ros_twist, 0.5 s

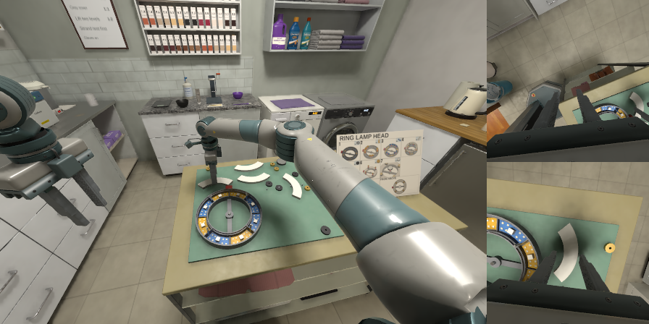R 746 -36 893, -1 0 -100, 99 -11 -1, 58. L 472 273 1090, 0 0 -100, 94 -34 0, 44. Base. Camera 141 -21 1421, 78 -21 -60, -26 -97 0

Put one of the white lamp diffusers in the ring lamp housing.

right_twist: {linear: {x: 0.006, y: -0.002, z: -0.006}, angular: {x: 0.00, y: 0.00, z: 0.01}}
right_gripper: {position: 0.058}
left_twist: {linear: {x: 0.000, y: 0.000, z: 0.000}, angular: {x: 0.00, y: 0.00, z: 0.00}}
left_gripper: {position: 0.044}
cmd_vel: {linear: {x: 0.000, y: 0.000}, angular: {z: 0.000}}
